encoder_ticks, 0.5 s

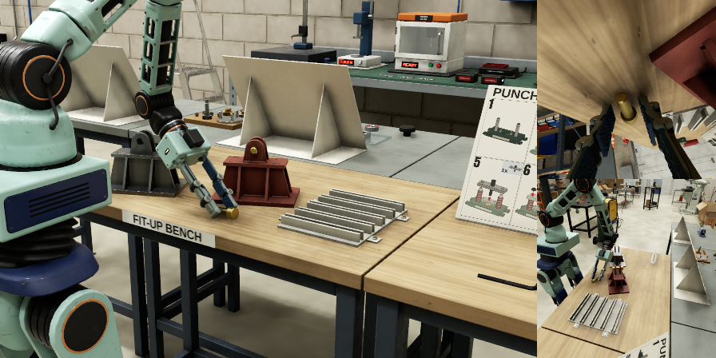R joints 9 48 23 124 -74 66 -7, 376 -123 24, -9 -72 -69, 99 -11 -1, 38. Torso joints 451. Base. Camera -620 -918 470, 79 53 -29, 56 -83 1
2151,2598,2312,3459,1203,2793,1970,38,451,0,0,2048

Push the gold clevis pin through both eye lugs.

2332,2476,2357,3521,1232,2596,1810,38,451,0,0,2048
